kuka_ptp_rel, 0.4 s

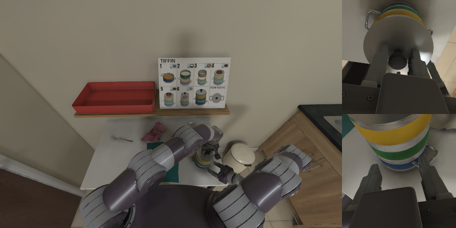R joints 60 80 17 105 -85 -55 -26, 323 -280 76, 63 54 -57, 64 -76 -1, 60. L joints -52 70 9 54 0 47 52, 389 -232 158, 0 1 -100, 0 -100 -1, 34. Torso joints 819. Base. Head 0 48. Camera 21 -4 944, 67 0 -74, 0 -100 0

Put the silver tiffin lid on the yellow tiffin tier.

R: PTP_REL {A1 -0.03, A2 0.03, A3 -0.08, A4 -0.08, A5 -0.08, A6 0.01, A7 0.19}
L: PTP_REL {A1 0.00, A2 0.80, A3 -0.20, A4 -0.71, A5 0.01, A6 0.15, A7 0.00}
